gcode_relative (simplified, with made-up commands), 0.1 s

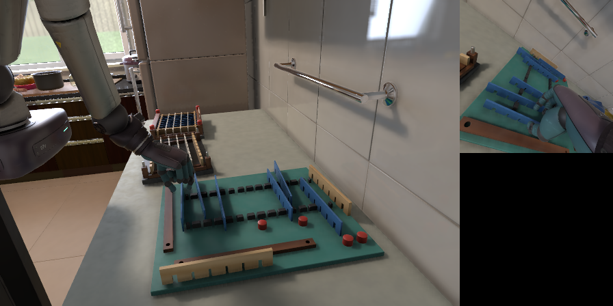R 427 6 73, 9 0 -100, 99 -12 9, 14, tips 15 26 124, 15 67 125, 6 44 75, -10 40 66, -21 39 60. Base. Camera 490 -651 437, 10 91 -40, 99 -13 -6

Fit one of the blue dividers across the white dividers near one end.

G91 G1 X0.1 Y0.1 Z-7.9 A0.0 B0.0 C0.0 S8.6
